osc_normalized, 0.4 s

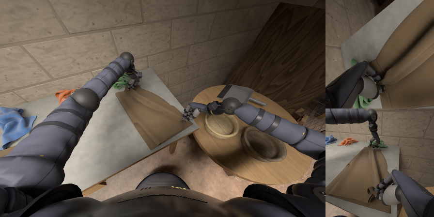R 440 -123 862, -26 51 -82, 88 47 0, 0, tips 12 38 125, 21 50 126, 4 54 127, -13 47 121, -28 49 109. L 688 226 848, -27 51 -82, -69 50 53, 1, tips 15 -34 125, 21 -50 125, 6 -51 125, -13 -47 122, -28 -88 110. Base. Head 0 53. Camera 125 0 1364, 61 0 -80, 0 -100 0

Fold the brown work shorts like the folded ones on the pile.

[-0.053, 0.094, 0.161, -0.012, -0.044, 0.060, 1.00, 0.000, 0.000, 0.000, 0.000, 0.000, 0.000, 0.000, 0.000, 0.000, 0.000, 0.000, 0.000, 0.000, 0.000, 0.000, -0.005, 0.006, 0.029, -0.013, -0.012, 0.001, 1.00, 0.000, 0.000, 0.000, 0.000, 0.000, 0.000, 0.000, 0.000, 0.000, 0.000, 0.000, 0.000, 0.000, 0.000, 0.000, 0.000, 0.000, 0.000, 0.000, 0.000]
